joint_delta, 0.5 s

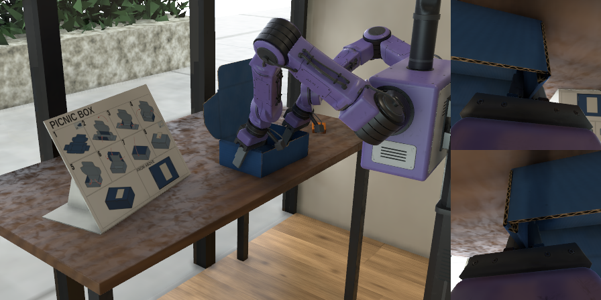R joints 109 38 60 120 -91 -81 117, 492 -123 30, 43 -7 -90, 11 99 -3, 13. L joints 132 20 34 115 -87 -42 96, 522 121 31, 43 -3 -90, 12 99 2, 15. Torso joints 665. Base. Camera -337 1499 671, 52 -78 -35, -83 -55 0

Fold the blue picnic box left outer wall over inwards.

R500507493497494500485513 L501503492499498497498512
